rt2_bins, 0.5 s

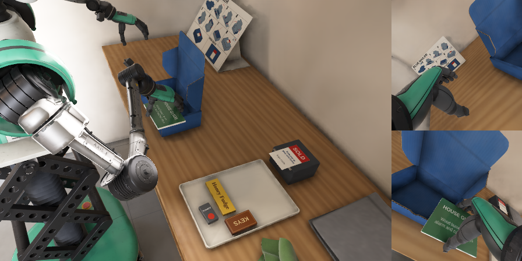R 428 -48 878, 3 7 -100, 99 -12 2, 96, tips 15 -12 123, 21 103 125, 4 104 125, -12 104 122, -28 100 105. L 507 361 946, 23 -7 -97, -91 33 -24, 84, tips 15 3 125, 21 -96 126, 4 -97 126, -13 -97 121, -28 -97 106. Base. Camera 54 -791 1573, 42 59 -69, 84 -54 5

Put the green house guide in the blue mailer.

0 164 198 120 128 128 128 27 128 128 128 128 128 128 128 128 128 128 128 128 128 128 128 128 128 128 128 128 128 34 128 128 128 128 128 128 128 128 128 128 128 128 128 128 128 128 128 128
